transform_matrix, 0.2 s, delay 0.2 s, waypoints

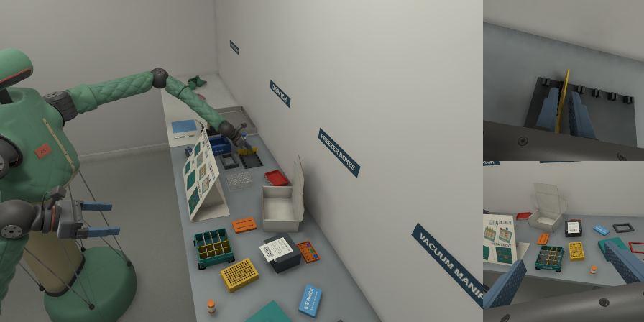R 666 -469 456, 77 47 -43, 57 -81 13, 110. L 999 522 53, 64 24 -73, 35 -94 0, 16. Base. Camera 1062 -986 1042, -6 81 -59, 100 7 0
right matrix: 0.285 0.573 0.768 0.666 0.351 -0.808 0.473 -0.469 0.892 0.135 -0.432 0.456; gripper: 0.110
left matrix: 0.685 0.353 0.637 0.999 0.256 -0.936 0.243 0.522 0.681 -0.003 -0.732 0.053; gripper: 0.016
base: 0.000 0.000 0.000

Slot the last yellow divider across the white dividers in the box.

right matrix: 0.285 0.573 0.768 0.667 0.351 -0.808 0.473 -0.469 0.892 0.135 -0.431 0.456
left matrix: 0.684 0.345 0.643 0.999 0.254 -0.939 0.234 0.522 0.684 0.003 -0.730 0.053; gripper: 0.000
base: 0.000 -0.001 0.000
